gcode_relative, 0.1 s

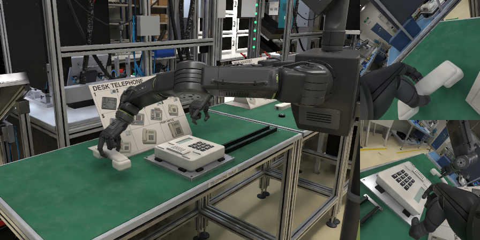R 498 15 108, 0 0 -100, 16 99 0, 32, tips 13 9 91, 13 70 92, 5 36 62, -8 34 55, -18 33 50. L 656 363 69, 0 0 -100, -28 -96 0, 35, tips 12 -15 105, 20 -62 105, 5 -62 105, -8 -33 50, -18 -33 45. Base. Camera -105 1139 506, 51 -81 -29, -85 -53 0

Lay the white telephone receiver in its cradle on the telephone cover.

T1 G91 G1 X0.0 Y0.0 Z0.0 A0.0 B0.0 C0.0 S32.0
T2 G91 G1 X0.6 Y0.3 Z0.7 A0.0 B0.0 C0.0 S19.8
T2 M100 (ring) 0.1 -0.8 -1.6
T2 M100 (little) -0.4 -1.0 -0.5
